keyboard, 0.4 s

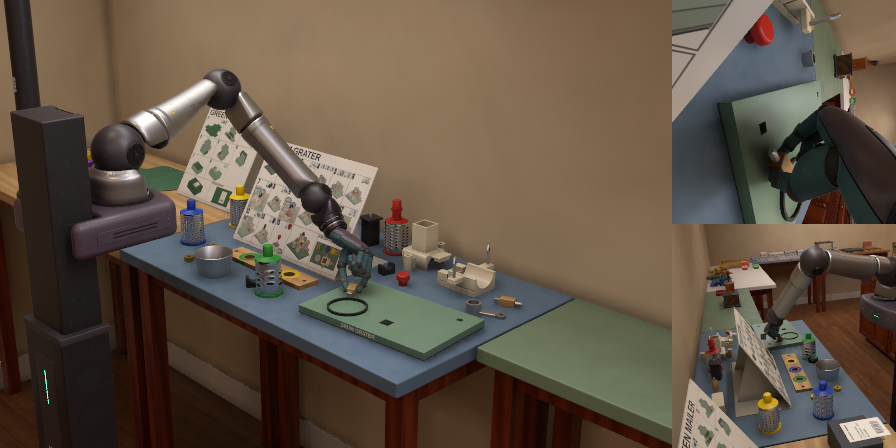R 40 843 2003, -12 82 -55, 98 0 -21, 6, tips 15 31 124, 15 61 126, 6 44 71, -10 40 63, -21 39 57. Base. Camera 1759, 0 32 95, 100 0 0

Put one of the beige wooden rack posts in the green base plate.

> r13 w1 i1 e1 x6 middle 0 0 -4 ring 0 0 -3 little 0 0 -3
